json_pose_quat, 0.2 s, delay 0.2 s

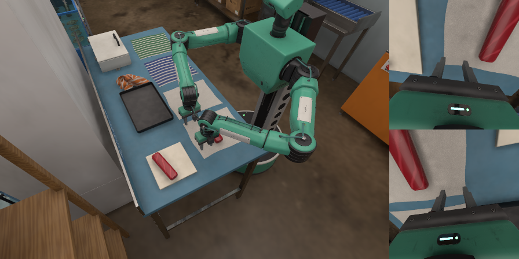R 589 38 46, 0 0 -100, 100 1 0, 43. L 595 229 56, 0 -1 -100, -100 0 0, 43. Base. Camera 908 715 967, -27 -53 -80, -88 47 -1
{"right": {"position": [0.589, 0.038, 0.046], "rotation": [0.000, 0.705, 0.709, -0.002], "gripper": 0.043}, "left": {"position": [0.595, 0.229, 0.056], "rotation": [0.002, 0.706, -0.708, 0.004], "gripper": 0.043}, "base": [0.000, 0.000, 0.000]}

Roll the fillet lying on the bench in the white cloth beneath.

{"right": {"position": [0.590, 0.042, 0.031], "rotation": [0.000, 0.705, 0.709, -0.001]}, "left": {"position": [0.599, 0.231, 0.037]}}
